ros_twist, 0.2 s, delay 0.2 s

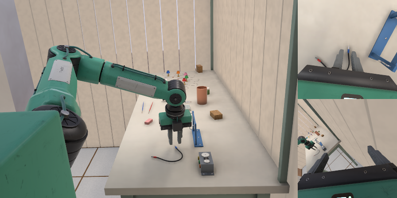R 525 -33 1087, 41 84 -36, 79 -52 -31, 110. L 294 726 838, -5 21 -98, 98 20 -1, 22. Camera 308 -167 1315, -10 94 -32, 99 8 -8

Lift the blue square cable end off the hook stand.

right_twist: {linear: {x: 0.000, y: 0.000, z: 0.000}, angular: {x: 0.00, y: 0.00, z: 0.00}}
right_gripper: {position: 0.110}
left_twist: {linear: {x: 0.003, y: -0.004, z: -0.022}, angular: {x: 0.00, y: 0.00, z: -0.02}}
left_gripper: {position: 0.022}
